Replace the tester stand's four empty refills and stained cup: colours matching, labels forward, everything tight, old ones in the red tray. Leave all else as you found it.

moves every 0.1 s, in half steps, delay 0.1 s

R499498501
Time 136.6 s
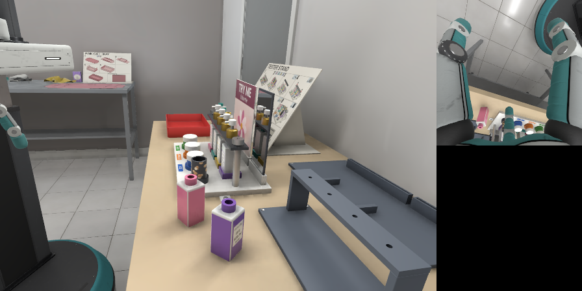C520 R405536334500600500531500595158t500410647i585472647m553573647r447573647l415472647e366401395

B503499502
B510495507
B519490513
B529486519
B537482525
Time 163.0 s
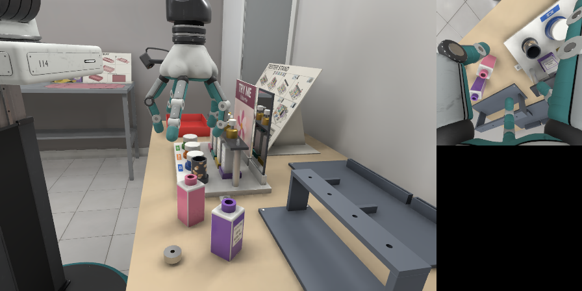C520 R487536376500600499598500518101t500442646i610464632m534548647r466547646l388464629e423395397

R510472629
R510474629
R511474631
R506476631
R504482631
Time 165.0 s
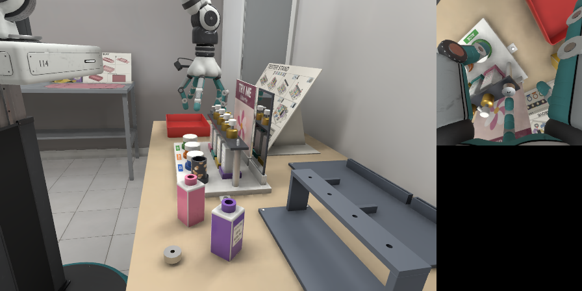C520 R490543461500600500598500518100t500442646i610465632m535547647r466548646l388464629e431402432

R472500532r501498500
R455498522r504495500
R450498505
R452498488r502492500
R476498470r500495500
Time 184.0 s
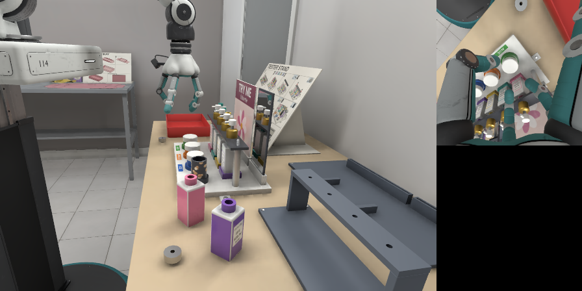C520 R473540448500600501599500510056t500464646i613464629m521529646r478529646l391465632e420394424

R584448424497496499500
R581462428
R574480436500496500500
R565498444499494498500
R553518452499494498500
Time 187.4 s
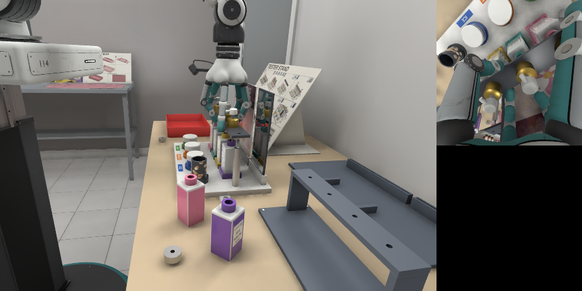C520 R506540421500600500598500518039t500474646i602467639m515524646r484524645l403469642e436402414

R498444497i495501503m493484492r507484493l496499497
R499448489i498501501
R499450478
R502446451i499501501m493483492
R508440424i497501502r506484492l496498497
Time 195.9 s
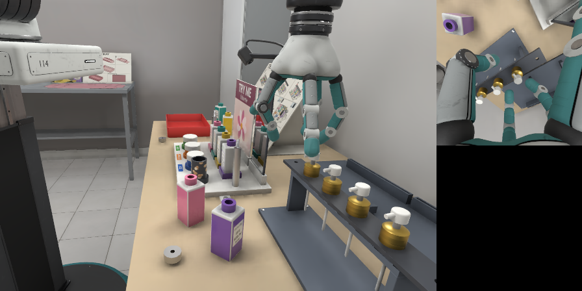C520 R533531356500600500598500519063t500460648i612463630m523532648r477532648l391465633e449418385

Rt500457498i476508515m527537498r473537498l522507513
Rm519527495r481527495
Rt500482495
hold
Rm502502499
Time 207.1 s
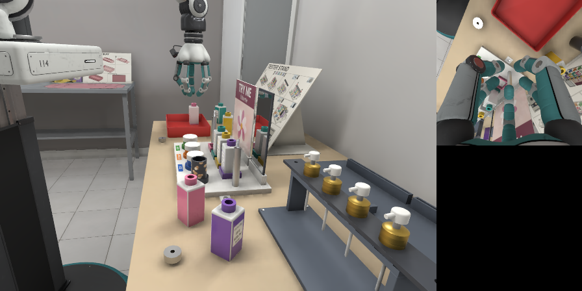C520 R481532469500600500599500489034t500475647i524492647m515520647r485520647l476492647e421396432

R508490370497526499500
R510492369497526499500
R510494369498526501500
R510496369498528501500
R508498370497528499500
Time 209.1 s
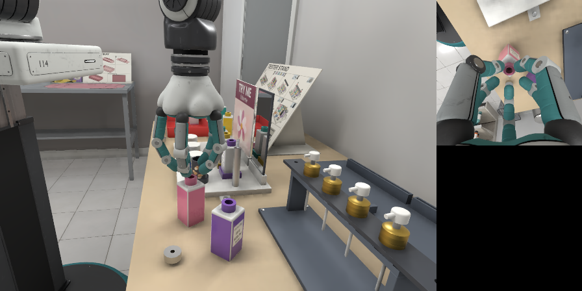C520 R489547356500600501544501410034t500475647i524492647m515520647r485520647l476492647e433404383

hold
R500512500498502501500
R500524500
R498528501500502500500
R498524501
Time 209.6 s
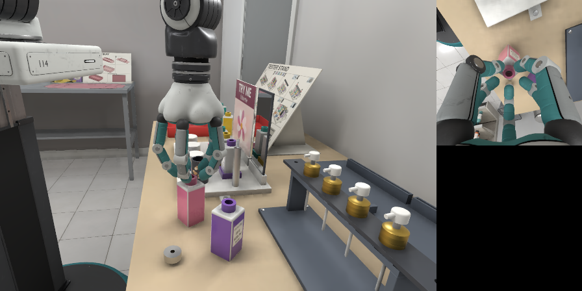C520 R489550356499600500543500410034t500475647i524492647m515520647r485520647l476492647e434405383

R497512499499502498500
hold
R498498501
hold
hold
hold
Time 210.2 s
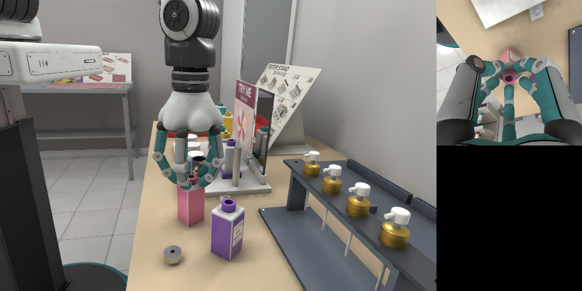C520 R489553356500600499542499409034t500475647i524492647m515520647r485520647l476492647e436407382

Rt500504500i497501500m498497500r503497500l503502500
Rt500506500i495502500m497496500r503496500l505502500
Rm497496500r503496500
Rt500506500i495502500m497496500r503495500l505502500
Rt500506500i495502500m497496500r503496500l505502500
Rt500501500i495501500m497496500r504495500l505502500
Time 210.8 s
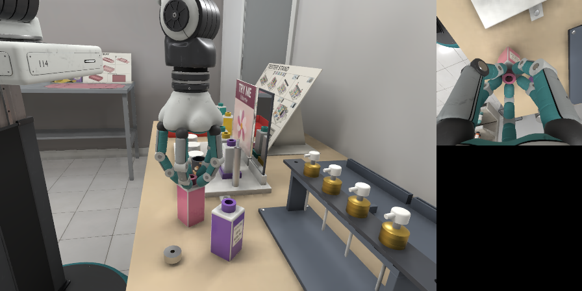C520 R489553356500600499542499409024t500481647i520494647m512516647r488516647l481494647e436407382

Rt500499499i495502499m496495499r501499499l506502499
Ri497501500m499499500l501500500
Rt500506497i494502496m496495496r505494495l507502496
Rt500511496i488504493m492490493r509489493l512504493
Rt500514495i484505490m490487490r511485491l516505490
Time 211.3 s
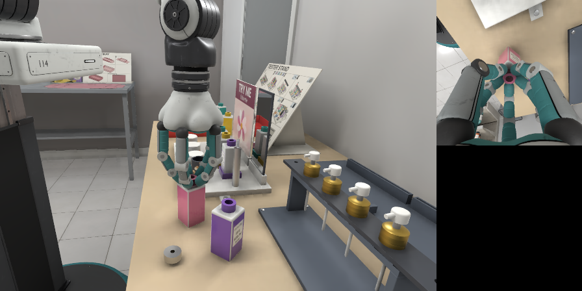C520 R489553356500600499542499409020t500481646i516494648m510514648r489515647l484495648e436407382

Rt500511495m490487491
R498488501500498500500i485506491
R497466504500496500500i486506491
R495448516500484500500r511487490
R493438533500466500500
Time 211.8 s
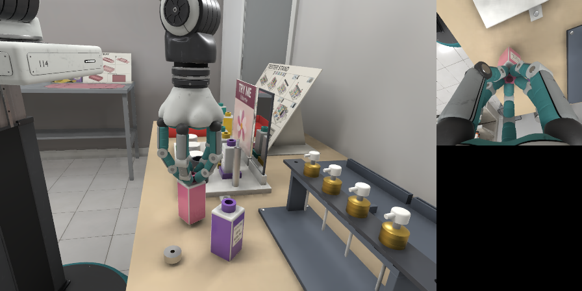C520 R489550356500600499543499410016t500485646i515494646m510513647r490513647l485496646e434405383

R494436551500450500500
R493436566501436502500
R493440577501428502500
R495446583502426499500
R496452587502424499500
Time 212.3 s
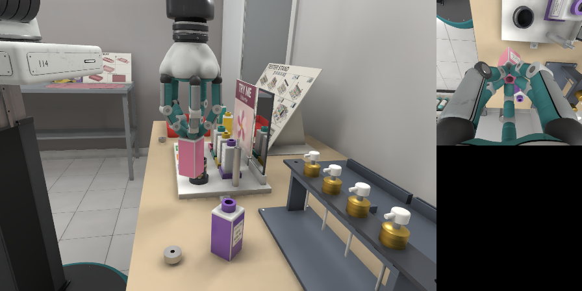C520 R488533371500600499581500442016t500485646i515495646m510513647r490513647l485496646e423395394

R498456591501424502500t500511494i487507492
R502462595501424502500
R505468600501424502500
R508476605500424500500
R514484611502424499500
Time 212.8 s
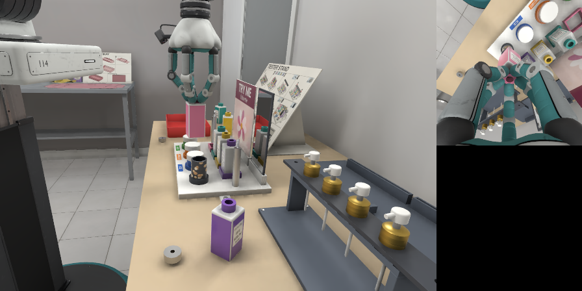C520 R488523397500600499599500510016t500485646i515495646m510513647r490513647l485496646e414390405

R517492614503424501500
R522500614503426501500
R525508603502428499500
R525516587502434499500
R525522571503436501500r512487490l514503492
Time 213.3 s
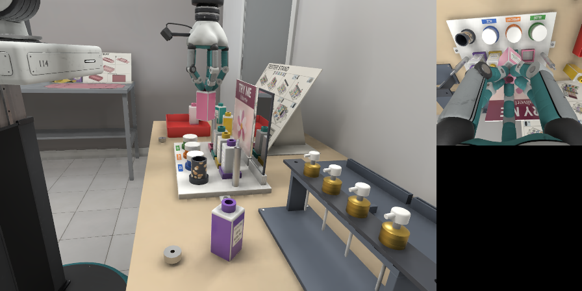C520 R493522427500600499568500573016t500485646i515495646m510513647r490513647l485496646e417392414

R525528557503436501500
R522534543502440499500
R517540527502450499500
R512546514502464499500
R507554505501478497500
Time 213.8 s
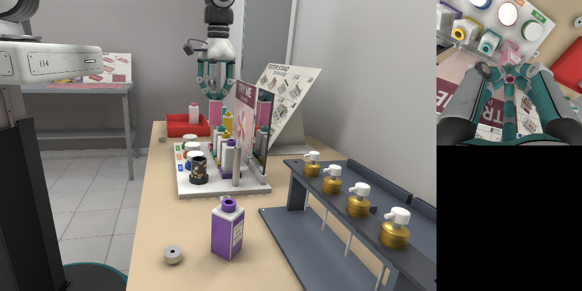C520 R500531442499600500518500598016t500485646i515495646m510513647r490513647l485496646e428398421

R503552501499488498500t500511493i488507492m490488491
R499544498500496500500
R496528497
R496510497
hold
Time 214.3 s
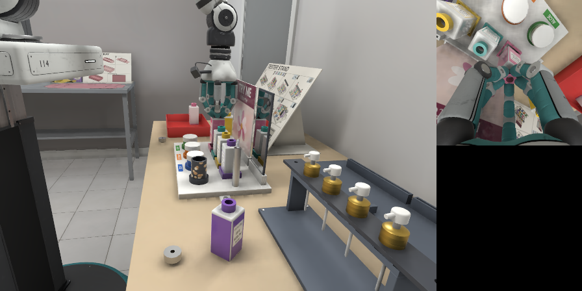C520 R501544443500600500507500600016t500486646i515495646m510513647r490513647l485496646e437404424

hold
Ri488507493r513487489
R499498498
R501502497500498500500
R501506497
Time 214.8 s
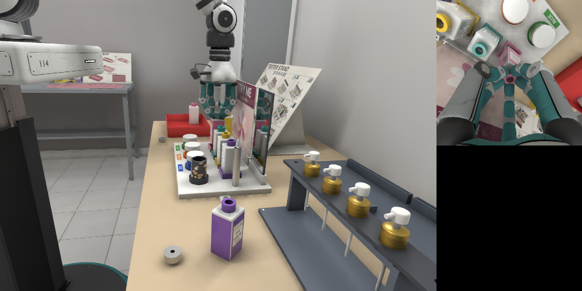C520 R501544443500600500508500600016t500486646i515495646m510513647r490513647l485496646e437404424

R499508498
R499508498
R499508498
R498508497
R497508499
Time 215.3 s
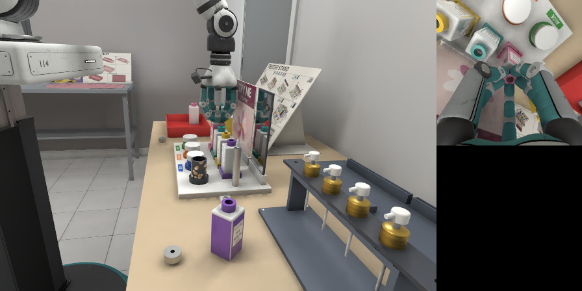C520 R501547443500600500507500600016t500486646i515495646m510513647r490513646l485496646e438406424

R497508499
R497508499t500511494l513503493
R498508497
hold
R499500498
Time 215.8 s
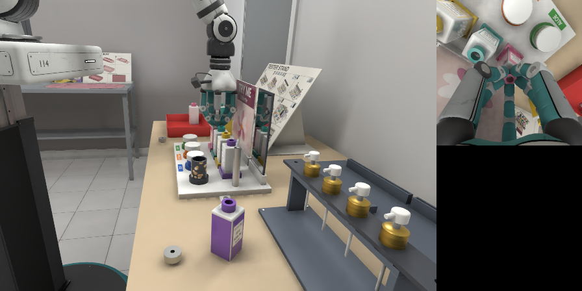C520 R501549443500600500507500600016t500486646i515495646m510513647r490513646l485496646e440407425

hold
hold
R499498498
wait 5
Ri488508493r514486489l512503494
hold
Rt500508496i492506496m493491495r510490493l508502496
Rt500502499i497501499m498497499r503497498l503501499
Rt500499500i500499500m500501500r499500500l499500500
hold
Rt500499499i501500499m500501499r500501499l499500499
Ri501500499m500501499r500501499l499500499
Rt500497499i504499499m502503499r499503499l497499499
Rt500492501i508498500m504506500r496506500l493497500
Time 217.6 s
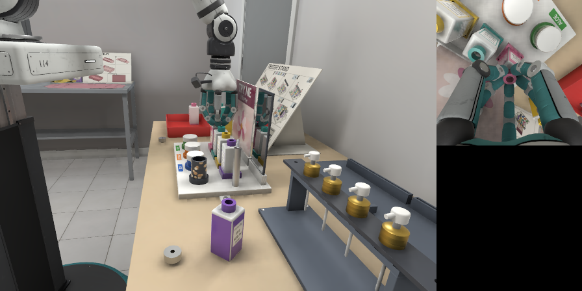C520 R501549443500600500507500600020t500483646i517494646m511515647r489515646l483495647e440407425

Rt500492501
Ri504499501r497504501
R496492497m501501500
R494476497
R489462492
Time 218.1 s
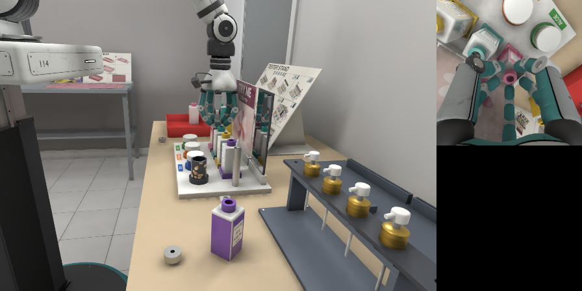C520 R501549443500600500507500600034t500475646i524492647m515520646r485521647l477493647e440407425

R476456477
R471458464
R482466460
R499480462
R520498462500502500500
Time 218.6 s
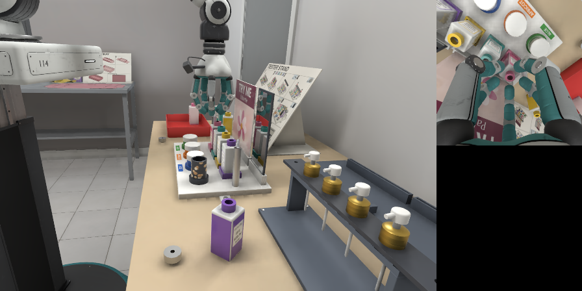C520 R497539436500600500507500600034t500475646i524492647m515520646r485521647l476492647e431400420

R532514462
R527530471
R517540481
R507542492
R501536497
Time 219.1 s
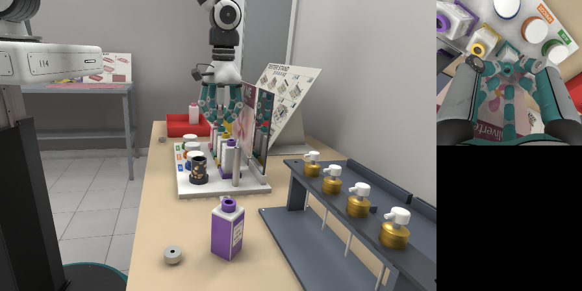C520 R503543429500600500508500600034t500475646i524492647m515520646r485521647l476492647e438404417

R497520499
hold
R496498497
hold
Rr500499500
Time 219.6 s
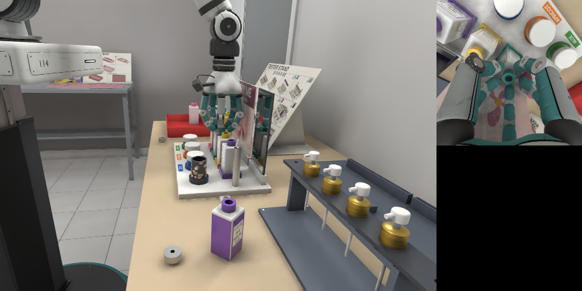C520 R504549428500600500508500600034t500475646i524492647m515520646r485521647l476492647e441407418

Ri499500500
Rt500503500i496501500m498497500r502497500l503501500
Rt500504500i495502500m497497500r503496500l505501500
Rt500504500i494502500m497497500r503496500
Rt500505500i494502500m497496500r503496500l505502500
Rt500504500i497501500m497496500r503496500l505502500
Rt500504500i500500499m498496500r503496500l505502500
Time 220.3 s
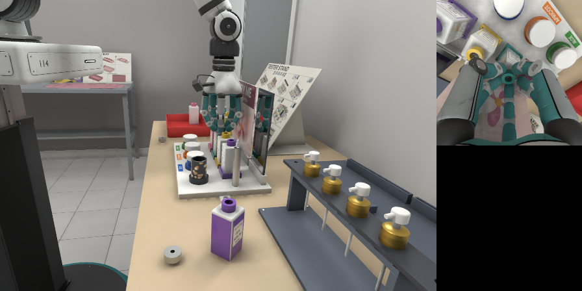C520 R504549428500600500508500600025t500479646i518494647m512517646r488516647l481494647e441407418

Rt500505500m497496500r503495500l500500499
Rt500501500m497496500r500499499l499500499
Rt500499500m497496500
Rt500504498i496501498m498497498r503495497l505502498
Rt500509496i491503496m495493495r508490495l511504496
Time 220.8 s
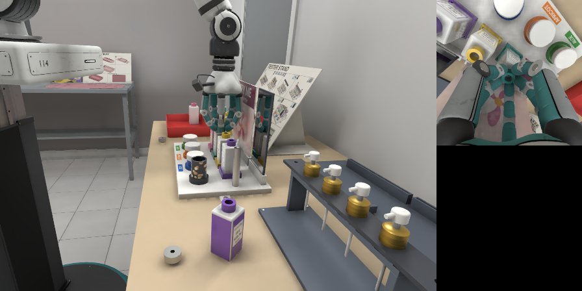C520 R504549428500600500508500600018t500481647i518494646m509512647r489514647l482494646e441407418

Rt500513494i486505493m493490492r511486492l516505493
R499486498t500511494i489503494r509488492l513504493
R499464498i489503494r508488492l512503493
R496440500m492490493
R493424504i488503494l513502493
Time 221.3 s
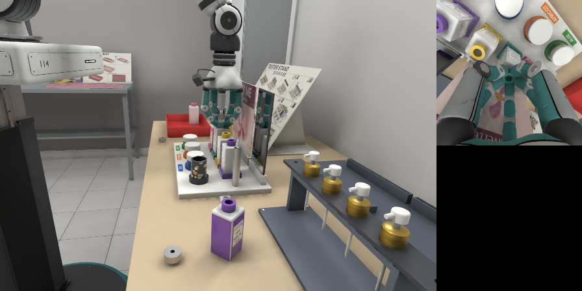C520 R504545428500600500508500600015t500483647i516495645m509511646r492513647l484496646e439405417

R489424513
R485430522t500512494i488503493m491490492r508487492
R478440530i487503493m490490492l514503492
R475452537
R467464548r509487491
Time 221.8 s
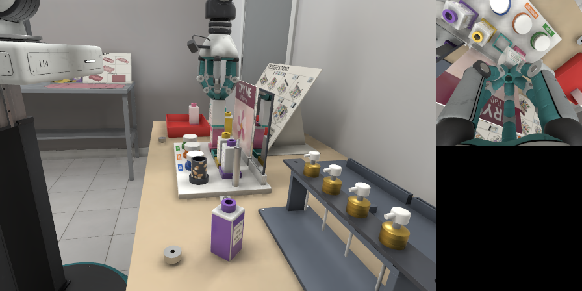C520 R500526434500600500508500600015t500483647i516495645m509511646r491512647l485495646e426396417

R461472558
R452482575
R445494590
R440504602
R438508607i487502493l515502492
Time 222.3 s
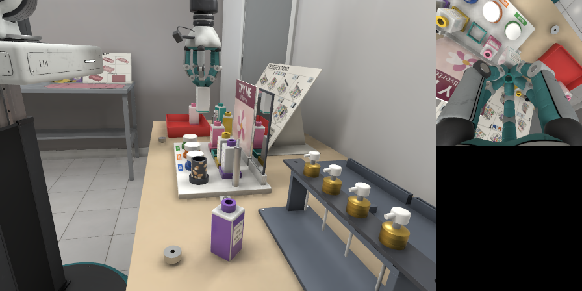C520 R487522455500600499508501600015t500483647i516495645m509511646r491512647l485495646e417393422

R440510611
R444510613
R448512616
R450514617
R452520616
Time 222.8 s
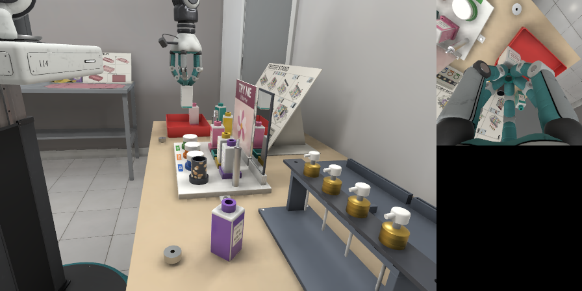C520 R472525486500600499508501600015t500483647i516495645m509511646r491512647l485495646e415394434

R456528614
R458540610
R460548605
R464554588
R473554567r508488492l515501491
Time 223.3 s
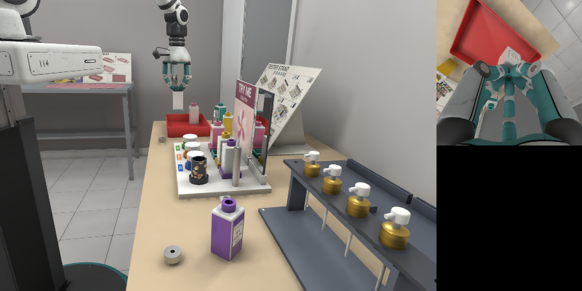C520 R460536516500600499508501600015t500483647i516495645m509511646r491512647l485495646e416404452

R484552541
R493550516
R499546503
R499540498
R499526498
